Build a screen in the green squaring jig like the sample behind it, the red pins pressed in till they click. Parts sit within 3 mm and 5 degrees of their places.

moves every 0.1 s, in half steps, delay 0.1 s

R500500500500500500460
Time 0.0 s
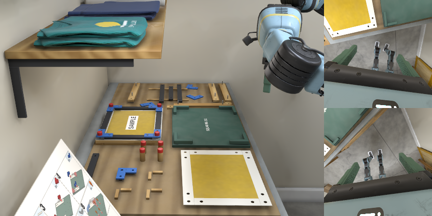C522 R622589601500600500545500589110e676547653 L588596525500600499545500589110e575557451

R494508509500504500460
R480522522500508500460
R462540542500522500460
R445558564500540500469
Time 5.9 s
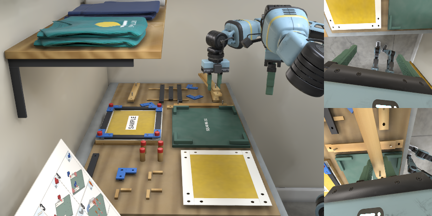C522 R552635624500600500598500518029e620570652 L585596520500600500525500597110e590558444

B523466568
B524465570
B525465572
B526465573
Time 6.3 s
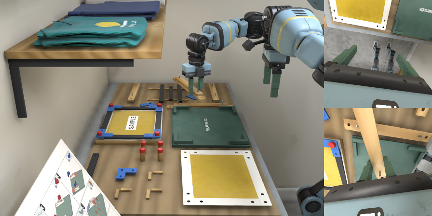C522 R533635612500600500594500535029e598570652 L585596516500600500507500600110e601558442

B525465572
B524465570
B523466568
B522468565
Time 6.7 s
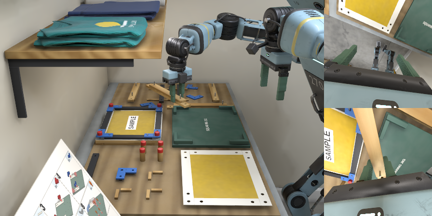C522 R513635593500600500583500555029e567570646 L584596510500600500485500599110e617558442

B521471560
B519473554
B516476548
B513480541
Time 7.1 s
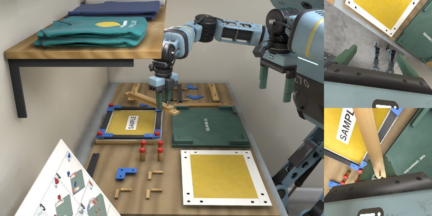C522 R499635571500600500571500571029e539570634 L585596505500600500465500594110e632558446

B511483533
B508487525
B506491517
B503496509
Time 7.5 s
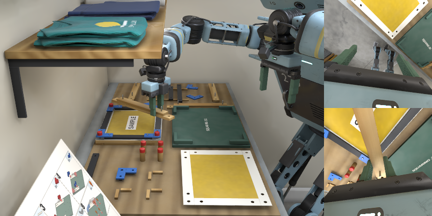C522 R494635561500600500564500577029e529570628 L586596503501600500456500590110e637558448

hold
hold
hold
hold
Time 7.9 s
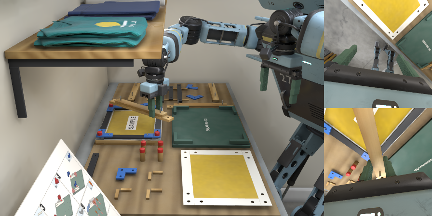C522 R494635559500600500563500578029e529570627 L587596503500600500456500590110e638558448

hold
hold
R503500500
R521500500500504500500
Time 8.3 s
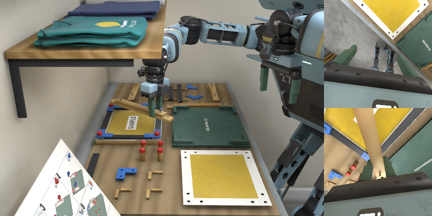C522 R493635560500600500563500578029e529570627 L586596503500600500456500590110e638558448

R547502502500510500500
R579502501500524500500
R609504501500538500500
R625506502501544499500
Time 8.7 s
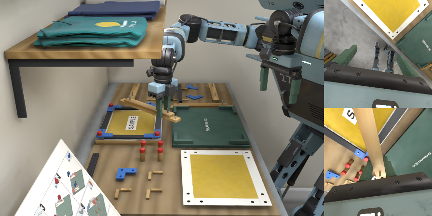C522 R506635560499600500573501569029e529567633 L586596503501600500456500590110e638558448

R629506503501546499500e505476510
R632508503500546497500e506474500
R632508503500546497500
R632508503501546499500
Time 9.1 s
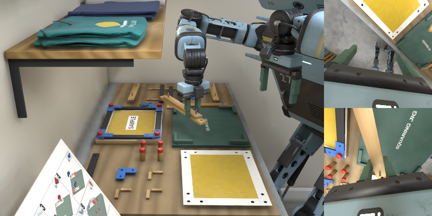C522 R531637560499600500590501544029e530564634 L586596503501600500456500590110e638558448

R630508501501546499500
R626514500500546497500e506486454
R613524499500542497500e508492443
R579536501501528499500
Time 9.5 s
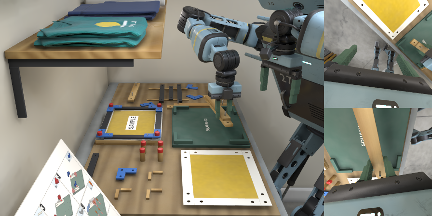C522 R559639560499600499599501510029e531560627 L586596503500600500456500590110e638558448

R543546501501512499500
R516538501
R504524501
R501510499
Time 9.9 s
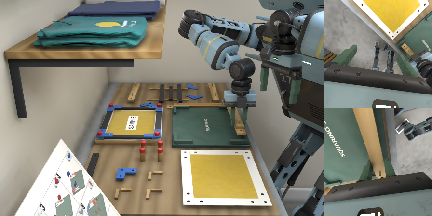C522 R570648560500600500600500497029e531564619 L586596503501600500456500590110e638558448

hold
R500500500
hold
R499498501
R493492499
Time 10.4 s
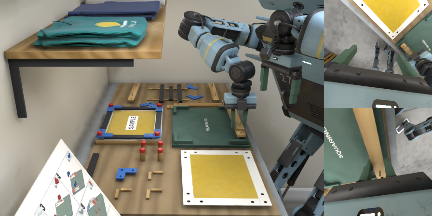C522 R571649560500600500600500497029e531565619 L586596503500600500456500590110e638558448

R489488501501500501500
R492496500
R497508500
hold
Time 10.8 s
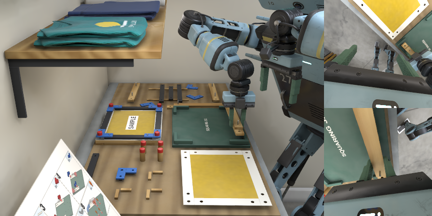C522 R569648560499600500600501497029e531564620 L586596503500600500456500590110e638558448

hold
R500500500
hold
R500502500499502501500
R500508500496502502500
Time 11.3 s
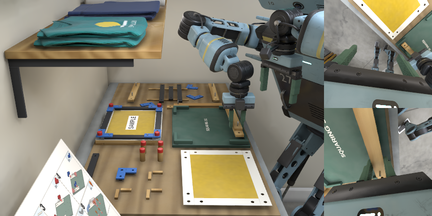C522 R569649560499600500600501497029e531565620 L586596503500600500456500590110e638558448

R500512500493500502500
R500510503
R500506506
hold
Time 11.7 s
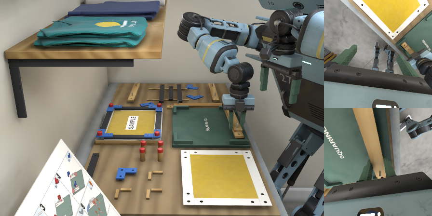C522 R569651561498600496600502497029e530566621 L586596503500600500456500590110e638558448

R502500504
R500504503503500500500
R500508503506500500500
R500510503506500500500
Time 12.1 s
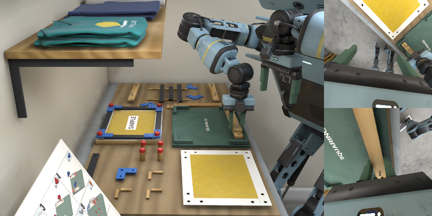C522 R569652561498600497600502497029e530566621 L586596503500600500456500590110e638558448

R501510501506502500500
R503512500
R504512498503500500500e503502484
R506508500503500500500
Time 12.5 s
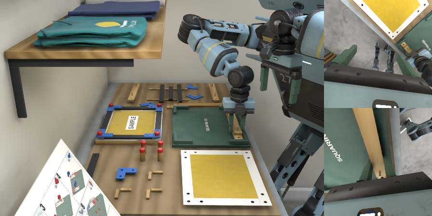C522 R569654561499600500600502496029e530568618 L586596503500600500456500590110e638558448

R506504500
hold
hold
R500500500500500500500
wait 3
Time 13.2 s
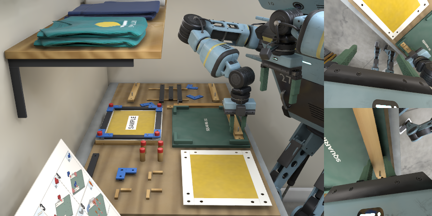C522 R570655560498600501600502496029e531567617 L586596503500600500456500590110e638558448

R500500500500500500517
hold
hold
hold
R500498500
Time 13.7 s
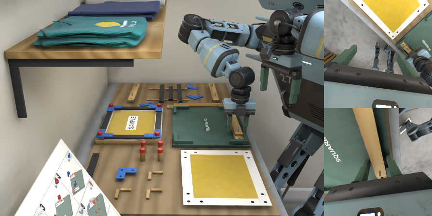C522 R570655560498600501600502496046e531567617 L586596503500600500456500590110e638558448

R500482500
R499462501500502500500
R490436518500514500500
R475416537499528501500
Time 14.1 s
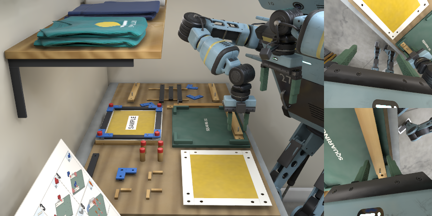C522 R570651561498600501600502496046e531565618 L586596503500600500456500590110e638558448

R456436568500546500500e503460602
R440472594500562500500e504480630
R431494607500570500500e511500647
R427500609500572500500e522516649
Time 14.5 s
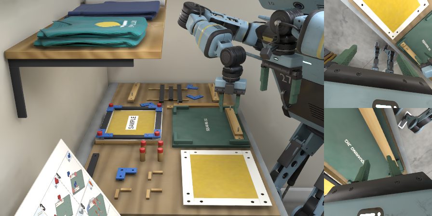C522 R559638577498600500590502457046e532558648 L586596503500600500456500590110e638558448

R427500609500572500500e536524645
R428500610500570500500e549532640
R428500610500570500500e558548633
R425500610500572500500e566558621
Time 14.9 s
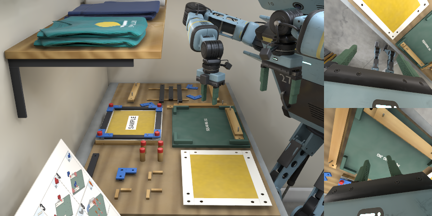C522 R544637601499600500556500417046e543565679 L586596503500600500456500590110e638558448

R427502612500572500500
R427502609501570501500
R440516591501554501500
R454530566501532501500
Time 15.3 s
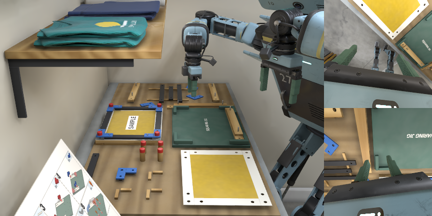C522 R531638622499600499512499401046e554574695 L586596503500600500456500590110e638558448

R472532537503516500500
R489526515
R497514503
hold
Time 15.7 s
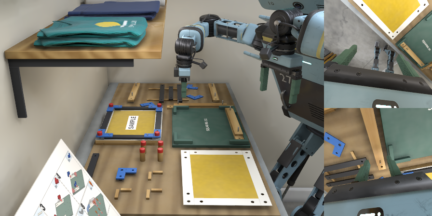C522 R525644632500600500496500400046e559579700 L586596503500600500456500590110e638558448

hold
R497518500500498500493
R496538502
R496552502
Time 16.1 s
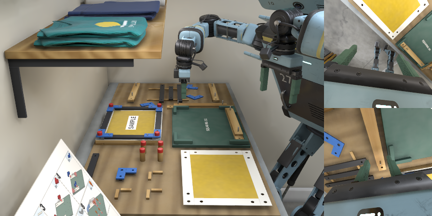C522 R524646632500600500496500400046e559579699 L586596503500600500456500590110e638558448

R500556500499500499500
R500544500
R500528500
R500514500
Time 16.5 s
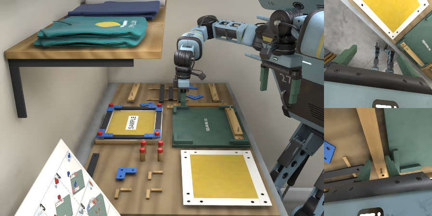C522 R524657632500600500497500400039e557581698 L586596503500600500456500590110e638558448

hold
hold
hold
R500498500500500500461
hold
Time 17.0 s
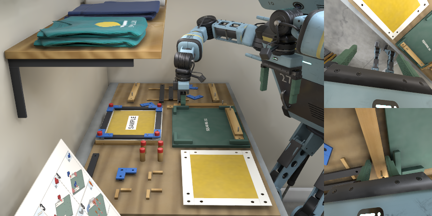C522 R524659632500600500497500400039e557581698 L586596503500600500456500590110e638558448

hold
hold
R500490500
R500470500
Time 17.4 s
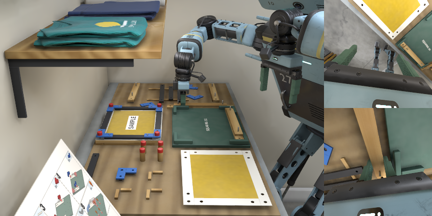C522 R524658632500600500497500400029e557581698 L586596503500600500456500590110e638558448

R500444494500492500500
R499418489500482500500
R498418466500466500500
R496444432501450499500
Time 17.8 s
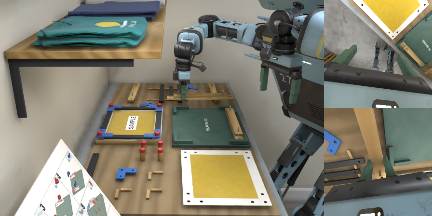C522 R524644630500600500506500400029e558579699 L586596503500600500456500590110e638558448

R495474407503440500500e434456430
R493492397500438500500
R492498396500438500500
R494500396500438500500
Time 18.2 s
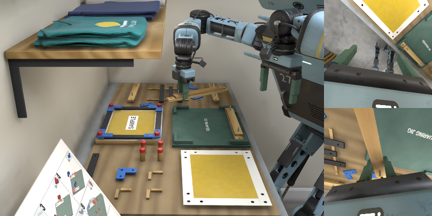C522 R522639610500600501549501413029e545571685 L586596503501600500456500590110e638558448

R494500396497438500500
R494500396497438500500e459484402
R494500396500438500500
R493498397500438500500
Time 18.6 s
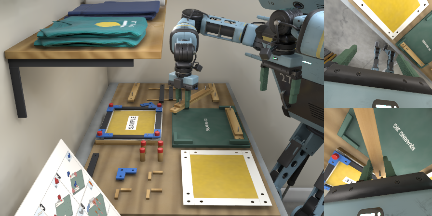C522 R521639587500600500584500446029e534568664 L586596503500600500456501590110e638557448

R493504400499438501500
R493512403499440501500
R496526421500452500500
R497540452500472500500
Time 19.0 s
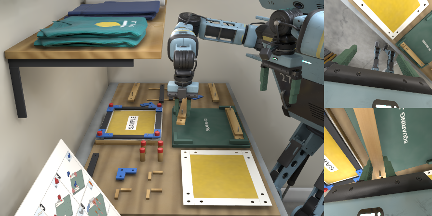C522 R519642564500600501600500492029e529570638 L586596503500600500456500590110e638557448

R497540479499490501500
R500528494
R500514500500500500500e500500497
R500506500
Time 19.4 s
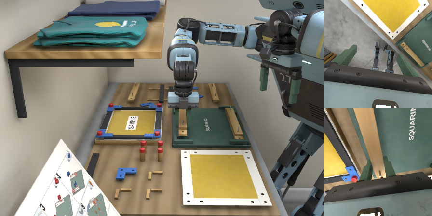C522 R519648561499600500600501496029e528573634 L586596503500600500456500590110e638557448

hold
hold
hold
R499508504497500500500
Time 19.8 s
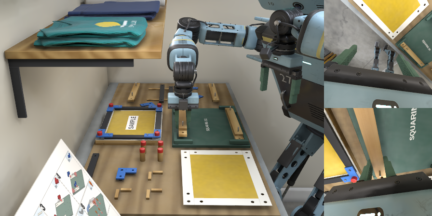C522 R519649561500600500600500497029e528573634 L586596503500600500456500590110e638558448

R499516507496500499500
R499512507
R500504506499500499500
R500502506
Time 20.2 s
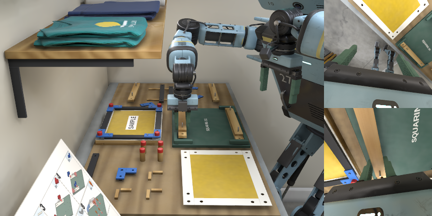C522 R518651562500600497600500497029e528574637 L586596503500600500456500590110e638558448

R500502506
R500506506503500500500
R500510506506500500500
R500512503
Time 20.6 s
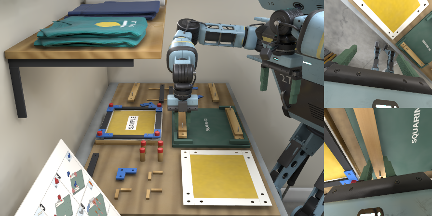C522 R519652562500600499600500497029e528575636 L586596503500600500456500590110e638558448

R499512504506498500500
R497512503
R493512502
R493510502
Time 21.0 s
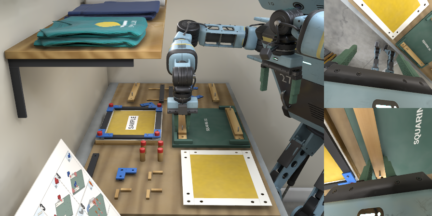C522 R518654562501600501600499497029e528576634 L586596503500600500456500590110e638558448

R496506502
hold
hold
hold
R500500500
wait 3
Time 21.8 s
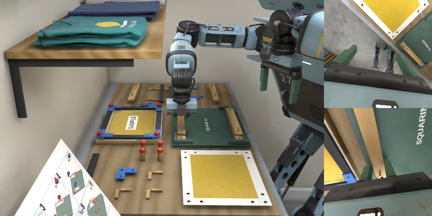C522 R517655562501600501600499498029e528576634 L586596503500600500456500590110e638558448

R500500500500500500517
hold
hold
hold
R500492500
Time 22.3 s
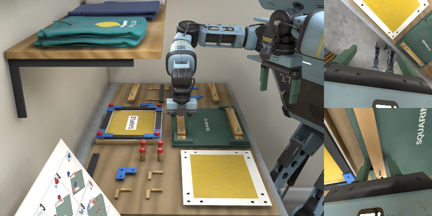C522 R517655562501600501600499498046e528576634 L586596503500600500456500590110e638558448

R500474500
R495448506
R481424518
R459422536
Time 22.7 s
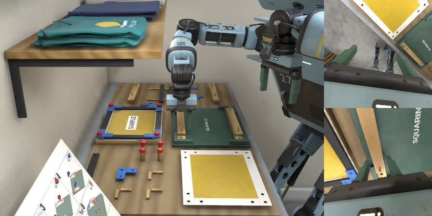C522 R517647563500600501600500497046e528572637 L586596503500600500456500590110e638558448

R429452558500502500500
R409484574e506498551
R402498582e505504545
R404500583501502501500e505506537
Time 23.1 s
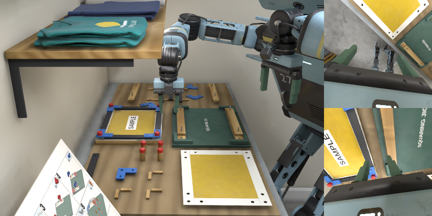C522 R504638575501600501600499497046e529570645 L586596503500600500456500590110e638558448

R408500587
R413498591499502501500
R422500599
R432502606501502501500
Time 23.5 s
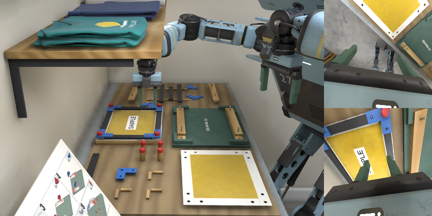C522 R481638597501600500600499495046e531573655 L586596503500600500456500590110e638558448

R442500612501502501500
R454500617501502501500e515502546
R466500622e518502551
R476500623499502501500e524502557
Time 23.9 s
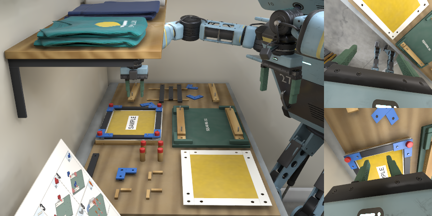C522 R470638622501600501600499494046e534574665 L586596503500600500456500590110e638558448

R486500627500504500500
R487496625
R491506627
R492508614
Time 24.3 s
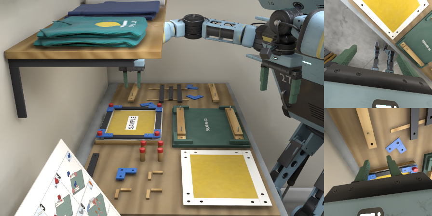C522 R467638650501600500600499492046e539576676 L586596503500600500456500590110e638558448

R495524587501502501500
R496532555
R497528524
R499518507
